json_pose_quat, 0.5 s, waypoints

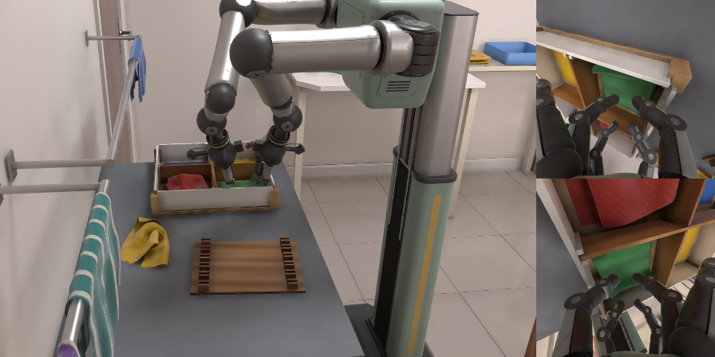R 437 -53 87, -25 -41 -88, 1 -91 42, 18, tips 0 -19 145, 23 101 130, 0 17 147, -23 99 133. L 356 -56 87, 25 -40 -88, -1 91 -42, 18, tips 0 18 145, 23 -100 132, 0 -17 146, -23 -99 132. Base. Camera 578 1407 800, -15 -88 -44, -99 15 3
{"right": {"position": [0.437, -0.053, 0.087], "rotation": [0.212, 0.969, -0.022, -0.122], "gripper": 0.018, "thumb": [0.000, -0.019, 0.145], "index": [0.023, 0.101, 0.130], "middle": [0.000, 0.017, 0.147], "ring": [-0.023, 0.099, 0.133]}, "left": {"position": [0.356, -0.056, 0.087], "rotation": [0.120, -0.031, 0.969, -0.212], "gripper": 0.018, "thumb": [0.000, 0.018, 0.145], "index": [0.023, -0.100, 0.132], "middle": [0.000, -0.017, 0.146], "ring": [-0.023, -0.099, 0.132]}, "base": [0.000, 0.000, 0.000]}

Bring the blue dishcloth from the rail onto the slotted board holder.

{"right": {"position": [0.464, -0.073, 0.166], "rotation": [0.054, 0.993, -0.052, -0.096], "gripper": 0.025, "thumb": [0.000, -0.023, 0.145], "index": [0.023, 0.104, 0.128], "middle": [0.000, 0.021, 0.147], "ring": [-0.023, 0.103, 0.129]}, "left": {"position": [0.361, -0.063, 0.165], "rotation": [0.092, 0.038, 0.993, -0.062], "gripper": 0.026, "thumb": [0.000, 0.023, 0.145], "index": [0.023, -0.102, 0.129], "middle": [0.000, -0.021, 0.147], "ring": [-0.023, -0.103, 0.129]}}
